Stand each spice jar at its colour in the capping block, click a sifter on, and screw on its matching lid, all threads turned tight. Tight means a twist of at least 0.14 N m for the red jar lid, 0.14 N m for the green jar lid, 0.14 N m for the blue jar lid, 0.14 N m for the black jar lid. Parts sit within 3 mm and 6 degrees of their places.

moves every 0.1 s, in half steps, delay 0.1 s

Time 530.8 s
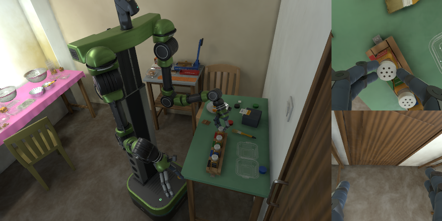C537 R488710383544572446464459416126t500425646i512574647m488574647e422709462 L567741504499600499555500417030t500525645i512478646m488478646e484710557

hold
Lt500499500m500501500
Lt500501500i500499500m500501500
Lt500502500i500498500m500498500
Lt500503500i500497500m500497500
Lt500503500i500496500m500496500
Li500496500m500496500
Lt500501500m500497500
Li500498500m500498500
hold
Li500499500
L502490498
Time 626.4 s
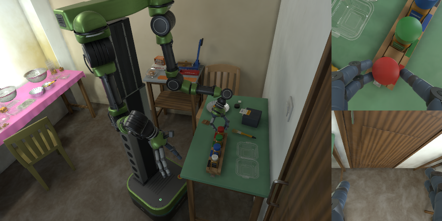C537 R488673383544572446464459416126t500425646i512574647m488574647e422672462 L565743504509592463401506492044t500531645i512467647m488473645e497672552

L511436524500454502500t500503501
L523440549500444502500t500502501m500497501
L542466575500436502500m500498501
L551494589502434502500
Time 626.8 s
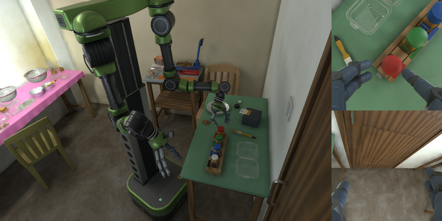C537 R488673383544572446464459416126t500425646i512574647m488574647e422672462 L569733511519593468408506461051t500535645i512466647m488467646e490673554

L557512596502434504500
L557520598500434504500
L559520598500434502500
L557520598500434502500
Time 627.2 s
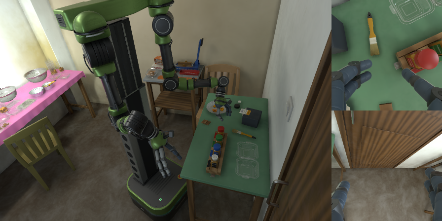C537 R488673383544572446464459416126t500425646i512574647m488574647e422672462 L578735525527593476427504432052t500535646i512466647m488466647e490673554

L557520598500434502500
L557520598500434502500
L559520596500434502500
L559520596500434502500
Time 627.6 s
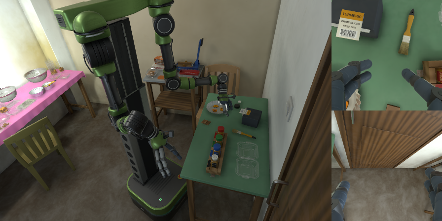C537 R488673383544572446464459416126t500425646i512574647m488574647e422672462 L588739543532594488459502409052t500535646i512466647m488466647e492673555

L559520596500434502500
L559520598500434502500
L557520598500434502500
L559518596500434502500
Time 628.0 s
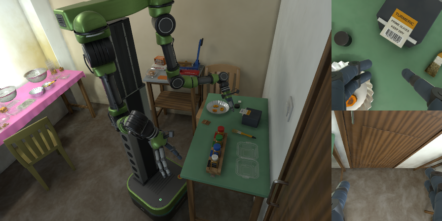C537 R488673383544572446464459416126t500425646i512574647m488574647e422672462 L599743560533594500497501400052t500535646i512466647m488466647e498672556

L559518596498434500500
L559520596498434500500
L557524596498434500500
L555530588498436500500
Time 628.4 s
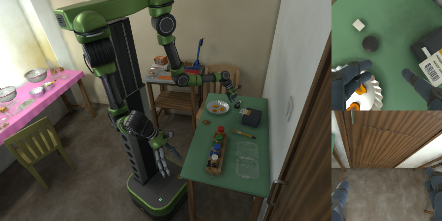C537 R488673383544572446464459416126t500425646i512574647m488574647e422672462 L609747577529595511536500407052t500535646i512466647m488466647e506671560

L540540565500446500500
L523544539500456500500
L507534518500474500500
hold
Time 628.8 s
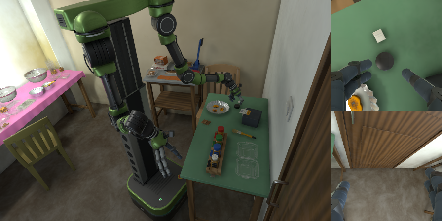C537 R489673384544572446464459416126t500425646i512574647m488574647e422672462 L616754588524595519563500423052t500535646i512466647m488466647e515669564

hold
hold
hold
hold
L506522502
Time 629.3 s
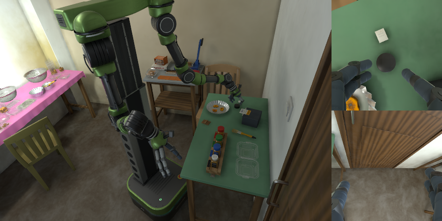C537 R488673383544572446464459416126t500425646i512574647m488574647e422672462 L616755588523595520566499425052t500535646i512466647m488466647e516668564

L512542506502500500500
L514556510
L512552510
L506534508
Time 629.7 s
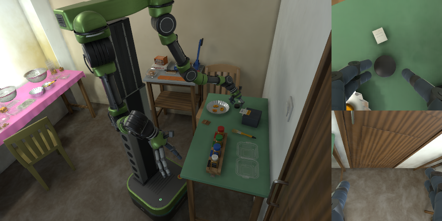C537 R488673383544572446464459416126t500425646i512574647m488574647e422672462 L618761589523595520566500424052t500535646i512466647m488466647e522666566

hold
hold
hold
hold
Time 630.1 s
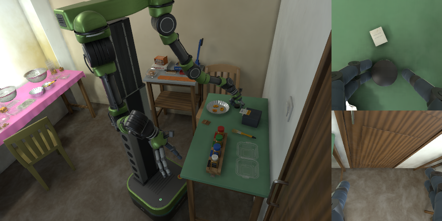C537 R488673383544572446464459416126t500425646i512574647m488574647e422672462 L619765590523595521566500425051t500535646i512466647m488467646e527664568

Lt500496500i500504500m500504500
Lt500495500i500505500m500505500
Lt500495500
Lt500495500i500505500m500505500
Lt500495500i500505500m500505500
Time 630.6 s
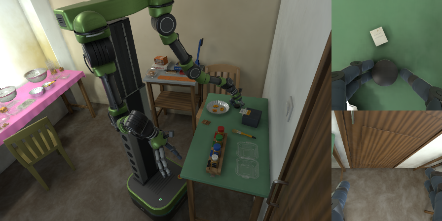C537 R488673383544572446464459416126t500425646i512574647m488574647e422672462 L619765590523595521566501425045t500531646i512470647m488468647e527664568

Lt500495500i500505500m500505500
Lt500499500i500501500m500505500
Lm500505500
Lt500496499i500503499m500502500
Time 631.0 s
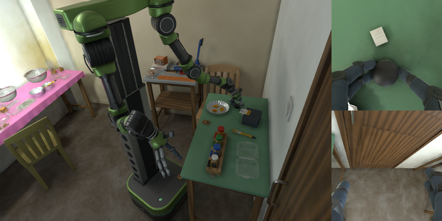C537 R488673383544572446464459416126t500425646i512574647m488574647e422672462 L619765590523595521566501425039t500528646i512473647m488471647e527664568

Lt500491498i500507499m500505499
Lt500487496i500509498m500508498
Li500510498
L498496498m500509498
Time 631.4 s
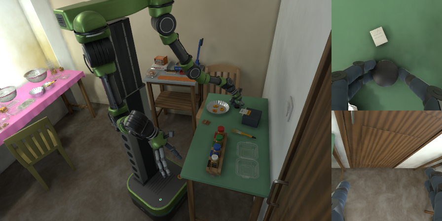C537 R488673383544572446464459416126t500425646i512574647m488574647e422672462 L619765590523595521566501424037t500526645i512473647m488471646e527664568

L498476498m500510498
L496450498500504498500
L496414498500508498500
L490392490500510500500
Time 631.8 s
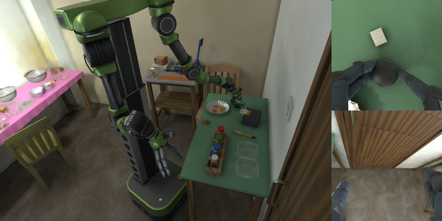C537 R489673383544572446464459416126t500425646i512574647m488574647e422672462 L619762590523595520565500424036t500525645i512473647m488471646e524665567

L479382471500510500500
L464392447500512500500
L450418419500512500500
L439446400500512500500
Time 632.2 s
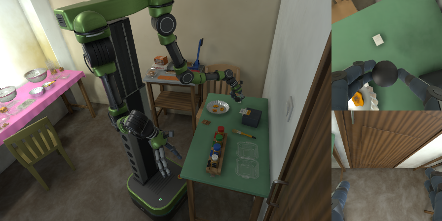C537 R488673384544572446464459416126t500425646i512574647m488574647e422672462 L616744586525595519560500420036t500525645i512473647m488471646e512670562

L433468388500512500500
L431480384500512500500
L431484384500512500500
L431486384500512500500
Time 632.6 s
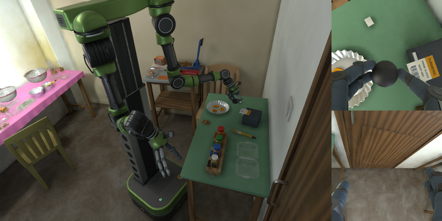C537 R488673383544572446464459416126t500425646i512574647m488574647e422672462 L606736567526595518554500416036t500525645i512473647m488471646e497672556

L431486384498512500500
L431486384498514500500
L431486384498514500500
L433486384498512500500
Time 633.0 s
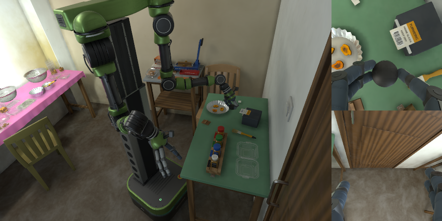C537 R488673383544572446464459416126t500425646i512574647m488574647e422672462 L594734547528595516548501412036t500525645i512473647m488471646e484673554

L433486384500512500500
L433486384500512500500
L431486386498514500500
L431486386498512500500
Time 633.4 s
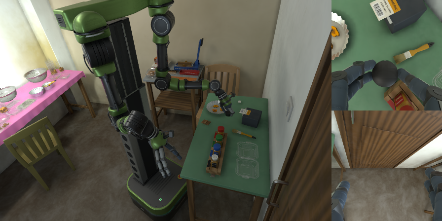C537 R488673383544572446464459416126t500425646i512574647m488574647e422672462 L583732527529595514541501409036t500525645i512473647m488471646e476672558

L431486386498512502500
L431486384498512502500
L433486384498514500500
L433486384498514500500
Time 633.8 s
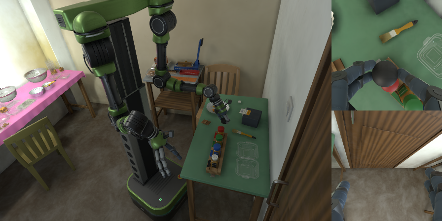C537 R488673383544572446464459416126t500425646i512574647m488574647e422672462 L571729506529595512535501406036t500525645i512473647m488471646e476672562

L433486384498512500500
L431486384498512502500
L431486384498512500500
L431484384500512500500
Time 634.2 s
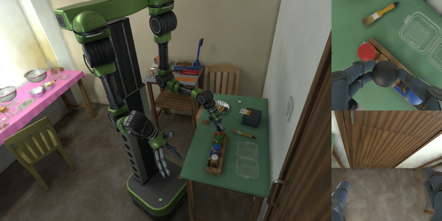C537 R488673383544572446464459416126t500425646i512574647m488574647e422672462 L558727483530595509527501404036t500525645i512473647m488471646e483672562

L431486386500512500500
L433486386500512502500
L433488386498514502500
L433494388498514502500
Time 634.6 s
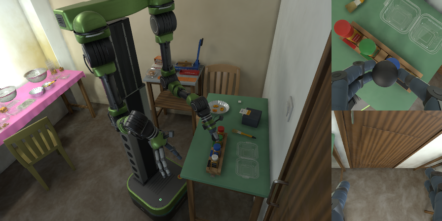C537 R488673383544572446464459416126t500425646i512574647m488574647e422672462 L548725466531595508521501402036t500525645i512473647m488471646e488673556

L439522400498512500500
L450550417500512500500
L466564447t500491498i500511497
L483560474498508502500
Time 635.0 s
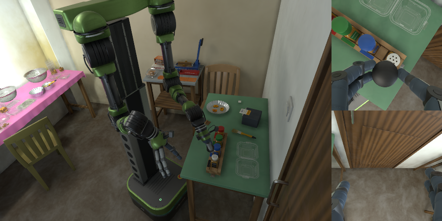C537 R488673383544572446464459416126t500425646i512574647m488574647e422672462 L538728447532595505513501401036t500525645i512473647m488471646e492672544

L494540494498504502500
hold
hold
hold
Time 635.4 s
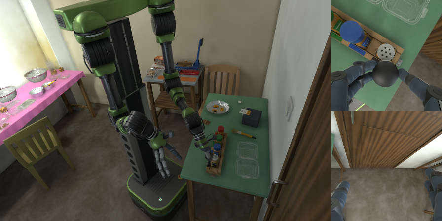C537 R488673383544572446464459416126t500425646i512574647m488574647e422672462 L536736444531595504510501401036t500526645i512474646m488472646e492672541

hold
L518498503500498502500
L536500505500494504500
L550502509498492504500
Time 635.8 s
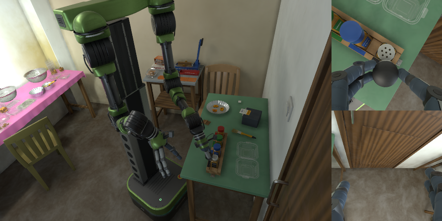C537 R488673383544572446464459416126t500425646i512574647m488574647e422672462 L536736444531595504510501401036t500526645i512474646m488472646e493672541

L548506509498490504500
L534514507
L518520505
L504526504
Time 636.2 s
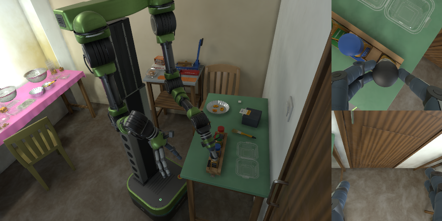C537 R488673383544572446464459416126t500425646i512574647m488574647e422672462 L545738445528596505515501401036t500526645i512474646m488472646e495671539

L500524502
L500516502
L500508502500506500500
L498502504500532500500
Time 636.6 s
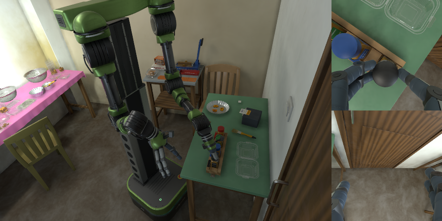C537 R488673383544572446464459416126t500425646i512574647m488574647e422672462 L545741445528596505516501401036t500526645i512474646m488472646e495671538

L498504504502564500500
L498504504500590500500
L500502504500604500500
L500502504498614500500
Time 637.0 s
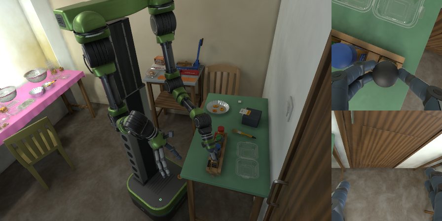C537 R488673383544572446464459416126t500425646i512574647m488574647e422672462 L545741445528596496479502402036t500526645i512474646m488472646e495672541

L500502504498622500500
L500502504498630500500i500509498
L500502502500634500500
L502502502500636502500
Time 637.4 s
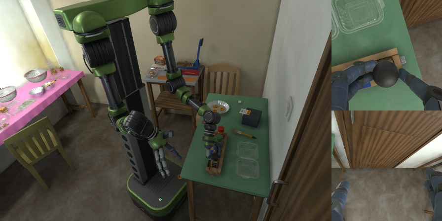C537 R488673383544572446464459416126t500425646i512574647m488574647e422672462 L545742445521596480426502433036t500526645i512474646m488472646e499671539

L502502502502636502500
L502502504502636502500
L502502502502636500500
L502502502502636500500
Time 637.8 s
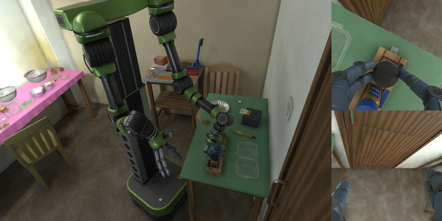C537 R488673383544572446464459416126t500425646i512574647m488574647e422672462 L545742445501596471400503506036t500527645i512474646m488472646e511666526

L502502500502636500500
L500502500502628500500
L500502502502590500500
L498500502502548500500
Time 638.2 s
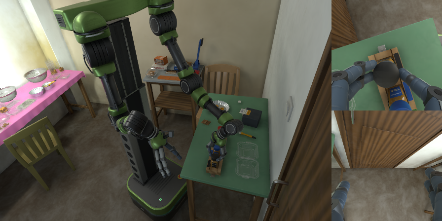C537 R488673383544572446464459416126t500425646i512574647m488574647e422672462 L545742445480596479434503575036t500527645i512475646m488473646e521654508

hold
hold
hold
L498502502t500491498i500505499m500505499
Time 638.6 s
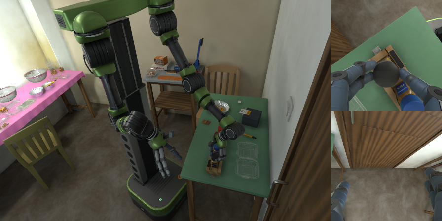C537 R488673383544572446464459416126t500425646i512574647m488574647e421672462 L545742446476596485451502587036t500527645i512475646m488473646e523650503

L498502502500498500500t500497500i500502500m500502500
L498502502500494500500t500501500i500499500m500499500
L498502502498484500500t500502500i500498500m500498500
L498502502496450500500t500503500i500496500m500496500
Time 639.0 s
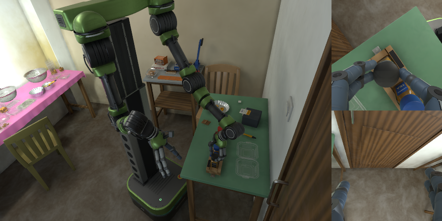C537 R488673383544572446464459416126t500425646i512574647m488574647e421672462 L545742446476596485450501587038t500529646i512475646m488473646e523650503

L496502504496412500500i500497500m500497500
L494500508494384502500m500499500
L492498508494372502500
L492498506492370500500i500499500
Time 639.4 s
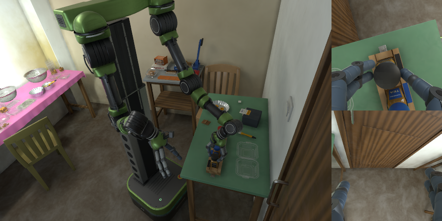C537 R488673383544572446464459416126t500425646i512574647m488574647e421672462 L545743445488595473414503550044t500531646i512471646m488470646e515662520

L492498502494370500500i500498500
L492498500494370498500m500499500
L492500498494368498500
L494500498494368496500
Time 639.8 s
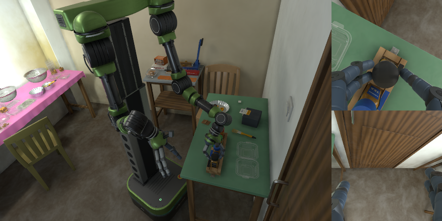C537 R488673383544572446464459416126t500425646i512574647m488574647e421672462 L544742445509595469401505485045t500531646i512470646m488470646e506669532

L496500498494370496500
L498500498496378494500
L498500496498388494500
L498498494498398494500
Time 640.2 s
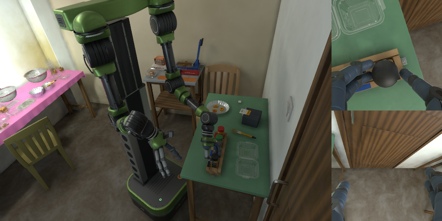C537 R488673383544572446464459416126t500425646i512574647m488574647e422672462 L544743445530594484440506420045t500531646i512469646m488469646e496672542

L498498494498402494500
L498498494498404496500
L500498494498426496500t500501500
L500498496498456498500
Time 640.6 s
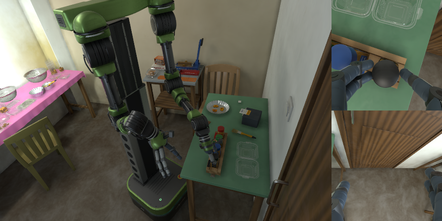C537 R488673383544572446464459416126t500425646i512574647m488574647e422672462 L544743445537593505496507400045t500531646i512469646m488469646e494671539

L500498500
hold
hold
hold
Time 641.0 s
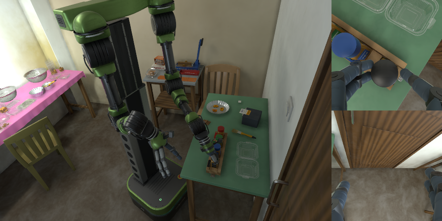C537 R488673383544572446464459416126t500425646i512574647m488574647e422672462 L544743444536593511515506401046t500532646i512469646m488469646e495671536

hold
hold
L500500504
hold
hold
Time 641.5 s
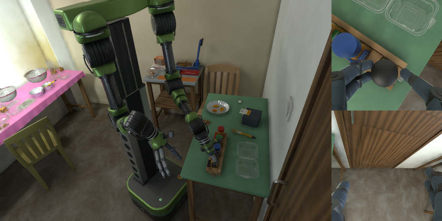C537 R488673383544572446464459416126t500425646i512574647m488574647e422672462 L544743445536593511515506401046t500532646i512469646m488469646e495671536

hold
L498498502500502498500t500495500i500505500m500505500
L498498502500504498500
L496498502500506500500t500495500
L498498504500514500500t500495500i500500501m500499500
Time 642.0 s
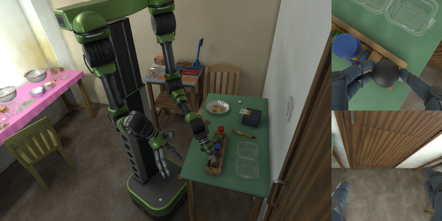C537 R488673383544572446464459416126t500425646i512574647m488574647e422672462 L544743445537592511514506401040t500529646i512472647m488472646e495671536

L498500506502540500500t500496499i500503500m500502500
L498500508502568500500t500492498i500506499m500506499
L498500508500588500500t500490497i500511497m500510498
L498498508500598500500
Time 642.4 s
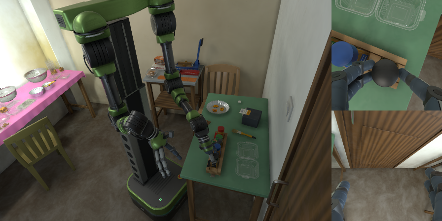C537 R488673383544572446464459416126t500425646i512574647m488574647e422672462 L544743445538592500481508402037t500527645i512472647m488472647e494672541

L500498506498602500500t500489497i500510497m500510498
L500498506498612500500m500509498
L502498506498622500500
L504498506500630500500
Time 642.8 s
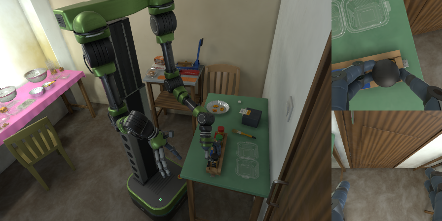C537 R488673383544572446464459416126t500425646i512574647m488574647e422672462 L544743446532592480433507426037t500527645i512473646m488473646e495672543

L504498504500634500500
L506498504500634500500
L506498504500634500500
L508498502502634500500
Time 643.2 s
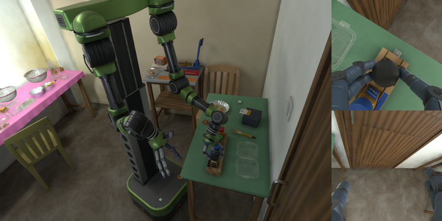C537 R488673383544572446464459416126t500425646i512574647m488574647e422672462 L544743446505592461400508505037t500527645i512473646m488473646e507668532

L508498502504634500500
L506498502504604500500
L502498502504560500500
hold
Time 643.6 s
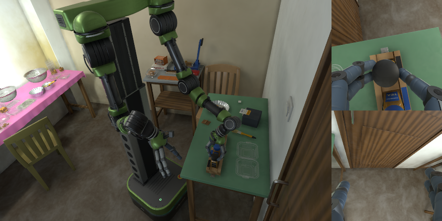C537 R488673383544572446464459416126t500425646i512574647m488574647e422672462 L545743446481592466421507561037t500527645i512473646m488473646e517661519

Lt500491498i500507499m500507499
Lt500492498m500506499
hold
Lt500493498i500507498
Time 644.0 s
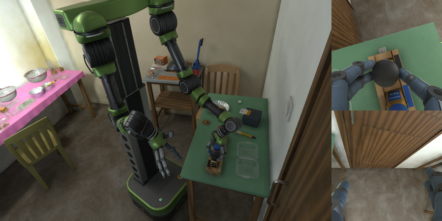C537 R488673383544572446464459416126t500425646i512574647m488574647e421672462 L545743446480593468425507565037t500527645i512473647m488473647e519660516

Lt500497499i500503499m500503499
L500498500500498500500t500501500i500499500m500499500
L498498502498494500500t500501500i500498500m500498500
L498498502498490500500t500502500i500497500m500497500
L496498502498462500500t500503500i500497500m500497500
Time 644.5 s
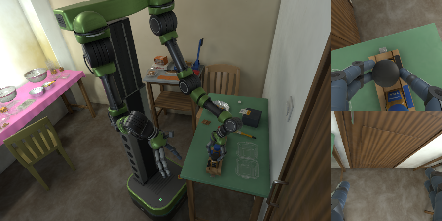C537 R488673383544572446464459416126t500425646i512574647m488574647e421672462 L545743446481593467423507564040t500529645i512471647m488471647e519660517

L496498500500422500500i500497500
L492500502500388500500i500499500
L490498502498370500500
L490498502498366500500
